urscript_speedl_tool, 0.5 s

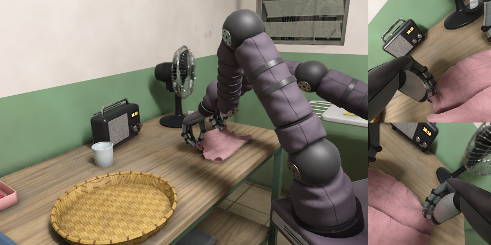R 142 475 1299, 0 100 0, -85 0 53, 0, tips 16 33 140, 22 47 141, 4 44 141, -13 43 136, -27 45 121. L 33 474 1134, 0 100 1, 85 0 -53, 0, tips 15 -34 140, 21 -48 141, 4 -45 141, -12 -43 136, -28 -45 121. Camera 1339, -1 32 95, 100 3 0

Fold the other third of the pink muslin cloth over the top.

speedl(in_tool([0.001, -0.135, 0.017, 0.06, 0.01, 0.00]), a=5) # right
rq_move(255) # right
set_thumb([0.000, 0.000, 0.000]) # right
set_index([0.000, 0.000, 0.000]) # right
set_middle([0.000, 0.000, 0.000]) # right
set_ring([0.000, 0.000, 0.000]) # right
set_little([0.000, 0.000, 0.000]) # right
speedl(in_tool([-0.001, 0.142, 0.018, -0.06, 0.00, 0.00]), a=5) # left
rq_move(255) # left
set_thumb([0.000, 0.000, 0.000]) # left
set_index([0.000, 0.000, 0.000]) # left
set_middle([0.000, 0.000, 0.000]) # left
set_ring([0.000, 0.000, 0.000]) # left
set_little([0.000, 0.000, 0.000]) # left
